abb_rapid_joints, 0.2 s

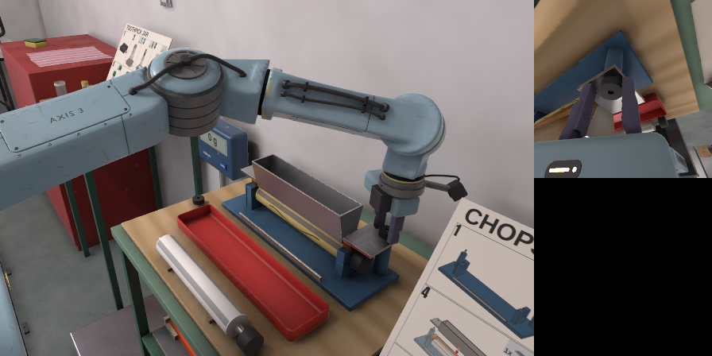R joints -7 78 -68 56 39 94 129, 717 -184 117, 0 0 -100, -37 -93 0, 35. Torso joints 579. Base. Camera 213 -495 533, 53 69 -49, 79 -61 1
MoveAbsJ [-7.1,78.4,-67.7,55.7,39.1,94.4,129.4], vmax, fine, tool0;
g_MoveTo 34.7;
Set_torso [578.7];
Set_base [0.0,0.0,0.0];

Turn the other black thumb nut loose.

MoveAbsJ [-6.1,77.4,-64.5,54.4,36.6,92.8,118.1], vmax, fine, tool0;
g_MoveTo 0.0;
